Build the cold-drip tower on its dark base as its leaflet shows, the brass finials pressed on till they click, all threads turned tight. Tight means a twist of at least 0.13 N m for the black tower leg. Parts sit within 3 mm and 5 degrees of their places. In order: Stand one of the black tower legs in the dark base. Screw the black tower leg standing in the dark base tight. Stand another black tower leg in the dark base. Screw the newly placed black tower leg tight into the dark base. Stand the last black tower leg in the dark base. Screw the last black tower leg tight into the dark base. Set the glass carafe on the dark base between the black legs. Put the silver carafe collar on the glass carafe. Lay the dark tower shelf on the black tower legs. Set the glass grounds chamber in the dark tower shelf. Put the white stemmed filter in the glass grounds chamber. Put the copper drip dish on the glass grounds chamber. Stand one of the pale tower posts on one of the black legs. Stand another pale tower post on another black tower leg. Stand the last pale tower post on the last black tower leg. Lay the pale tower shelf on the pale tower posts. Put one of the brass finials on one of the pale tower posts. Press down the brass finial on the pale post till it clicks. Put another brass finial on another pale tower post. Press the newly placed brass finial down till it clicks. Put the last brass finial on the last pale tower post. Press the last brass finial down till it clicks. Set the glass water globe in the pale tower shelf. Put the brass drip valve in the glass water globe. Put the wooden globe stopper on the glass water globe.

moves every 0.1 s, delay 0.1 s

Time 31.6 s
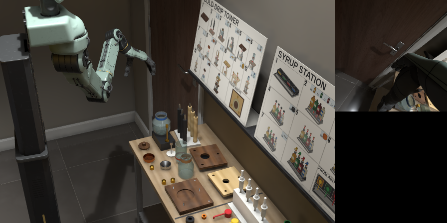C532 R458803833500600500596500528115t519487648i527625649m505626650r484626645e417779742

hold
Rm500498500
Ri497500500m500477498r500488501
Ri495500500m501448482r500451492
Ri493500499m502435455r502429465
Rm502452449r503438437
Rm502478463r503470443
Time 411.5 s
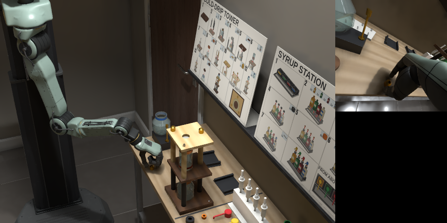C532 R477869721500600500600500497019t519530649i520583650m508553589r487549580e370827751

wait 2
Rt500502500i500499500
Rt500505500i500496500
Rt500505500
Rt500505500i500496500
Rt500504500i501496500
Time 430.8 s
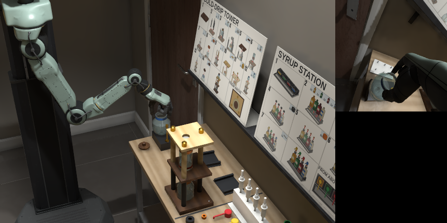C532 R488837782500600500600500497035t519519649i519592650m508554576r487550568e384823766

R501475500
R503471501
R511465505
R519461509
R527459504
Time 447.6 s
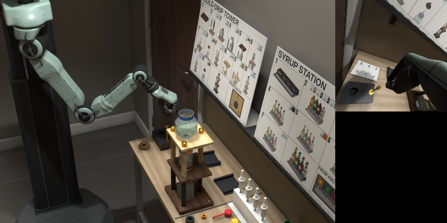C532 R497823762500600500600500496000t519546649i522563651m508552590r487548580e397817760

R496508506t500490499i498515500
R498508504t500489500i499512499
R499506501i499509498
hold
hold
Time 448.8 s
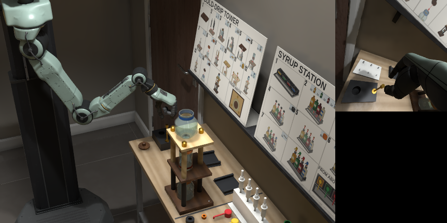C532 R495828764500600500600500496014t519533649i520580650m508552590r487548580e394819760

R500521500
R500518500
R499514500
R500507500
hold
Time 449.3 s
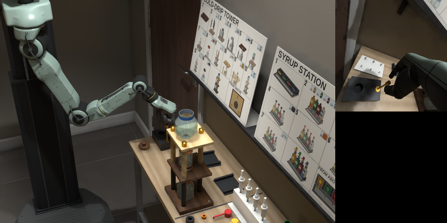C532 R495838764500600500600500496014t519533649i520580650m508552590r487548580e389821761

hold
Rt500502500i500497500
Rt500506500i500494500
hold
Rt500505500i501494500
Rt500505500i501494500
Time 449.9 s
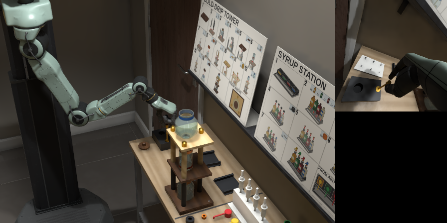C532 R496839764500600500600500496006t520538649i521574650m508552590r487548580e389821761

Rt500505500i501494500
Rt500505500i501494500
Rt500503499i500496499m500500499
Rt501506497i501493497m500500497r500500498
Rt501510496i502490496m500499496r500500496
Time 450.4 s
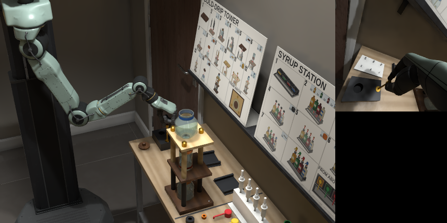C532 R496838764500600500600500496002t519540649i521570651m508552590r487548580e389821761

Rt501511496m500500496
Rt501511497m500500496r500500496
Ri501490497m500500496r500500497
Rm500500496r500500497
Rm500500496r500500497
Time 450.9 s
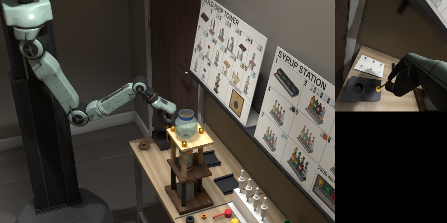C532 R496839764500600500600500496000t520541648i522569650m508552583r487548574e389821761

R499498500
R499491500m500500496r500501497
R500483500
R500477500m500501497r500501497
R500474499
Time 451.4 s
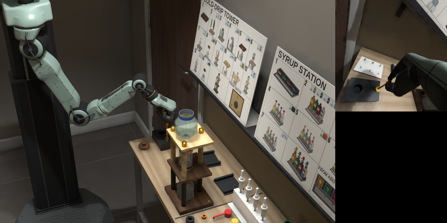C532 R495834764500600500600500496000t520541648i522569650m508552578r487549570e390821761

R502475497m500502498r500501498
R505477492
R509473484
R513466476r499502499
R516462471
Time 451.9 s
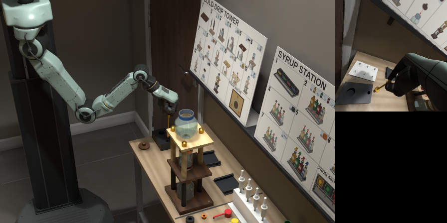C532 R498819759500600500600500496001t520541648i522569650m508554576r487550568e399816759

R517460470
R516458470
R515457471
R515456471
R515456471
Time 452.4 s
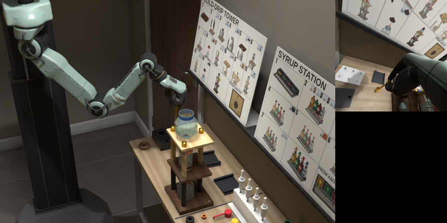C532 R507796742500600500600500496001t520541648i522569650m508554576r486552567e417802750

R514456472
R512456472
R511456471
R511455471
R510455471
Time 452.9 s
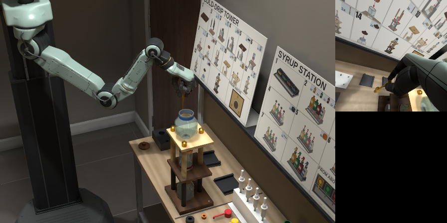C532 R515772726500600500600500496001t520541648i522569650m508554576r486552567e431783738

R509455471
R508456471
R507456470
R505456469
R504456467
